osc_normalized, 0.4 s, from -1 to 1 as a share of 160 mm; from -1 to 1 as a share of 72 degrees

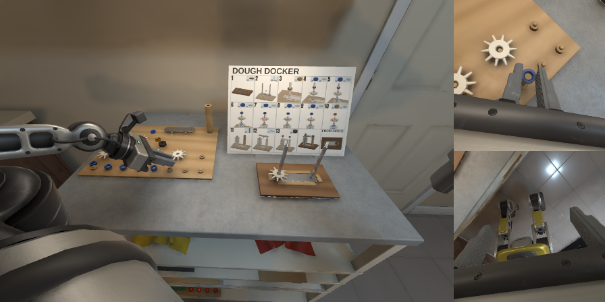R 318 -121 289, 0 0 -100, 0 -100 0, 110. L 320 415 55, 66 -25 -71, -36 -93 0, 20. Base. Head 35 40. Camera 109 49 412, 63 44 -64, 57 -82 0

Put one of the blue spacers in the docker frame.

[0.000, 0.000, 0.000, 0.000, 0.000, 0.000, -1.00, 0.342, -0.357, 0.227, -0.002, -0.001, -0.068, 0.79, 0.000, 0.000, 0.000, 0.000, 0.000]
